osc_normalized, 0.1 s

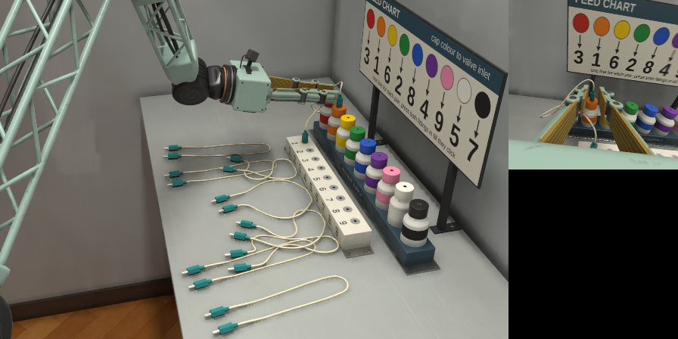R 674 -752 1015, -1 -98 -20, -100 1 0, 26. Base. Camera -559 -277 1630, 82 -19 -54, -24 -97 -1

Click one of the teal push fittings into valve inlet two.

[0.019, 0.072, 0.038, 0.106, 0.005, -0.017, 0.70, 0.000, 0.000, 0.000]
